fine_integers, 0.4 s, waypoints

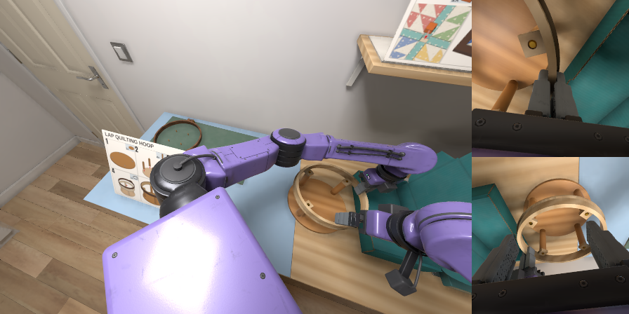R 413 -21 1106, 24 20 -95, -66 75 0, 94. L 622 29 981, -1 0 -100, 88 -48 -1, 9. Base. Head 58 54. Camera 89 63 1532, 31 51 -80, 85 -52 0
41316,-2136,110571,-9991,26530,1554,9397,62216,2871,98099,-26969,-15948,70,907,0,0,0,10182,9352

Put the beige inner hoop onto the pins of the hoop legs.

41302,-2126,110578,-9990,26529,1552,9397,62166,2924,98084,-26972,-15949,80,2925,-4,4,-1,10169,9349
